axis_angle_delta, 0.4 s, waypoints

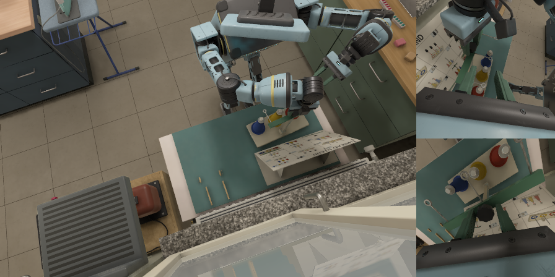R 542 -1 1054, 0 -2 -100, 26 97 -2, 42. L 470 105 1129, 13 -75 -65, -99 -17 0, 38. Base. Camera 826 -434 2037, -30 3 -95, 33 94 -7

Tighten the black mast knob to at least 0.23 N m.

right position: 0.0 0.0 -0.1; rotation: 0.00 0.03 1.00 42.3
left position: 0.0 0.0 0.0
base: 0.0 0.0 0.0
